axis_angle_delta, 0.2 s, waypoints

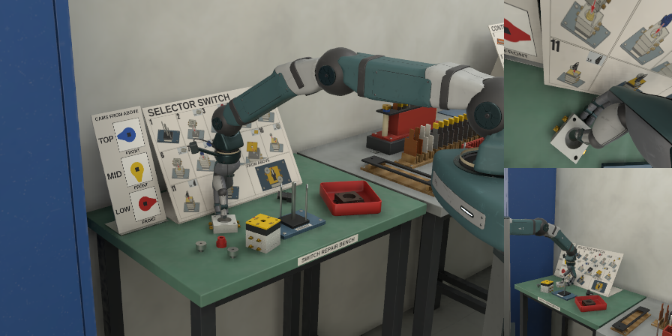R 496 -471 23, 2 60 -80, -2 -80 -60, 18, tips 15 30 124, 24 64 125, 6 62 125. Base. Camera 698 1120 757, -16 -92 -36, -99 17 0

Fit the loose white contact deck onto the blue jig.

position: 0.0 0.0 -0.1; rotation: 0.78 0.62 -0.07 0.1; gripper: 1.1; thumb: 0.0 0.4 0.0; index: 0.0 -0.5 0.0; middle: 0.0 -0.3 0.1
base: 0.0 0.0 0.0
